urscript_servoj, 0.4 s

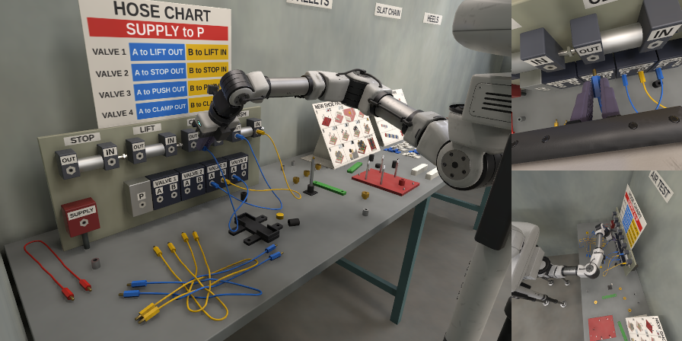R joints 9 106 -87 97 -113 82 80, 769 367 237, 63 13 -77, 20 -98 -1, 12. Torso joints 611. Base. Camera -50 710 504, 79 -50 -36, -53 -85 2
servoj([0.1639, 1.8519, -1.5163, 1.7015, -1.9671, 1.4332, 1.3911])
rq_move(226)
set_torso([0.611])
set_base([0.000, 0.000, 0.0000])

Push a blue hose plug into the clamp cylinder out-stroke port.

servoj([0.1533, 1.8495, -1.5258, 1.6759, -1.9751, 1.4322, 1.3903])
rq_move(255)
set_base([0.000, 0.000, 0.0001])
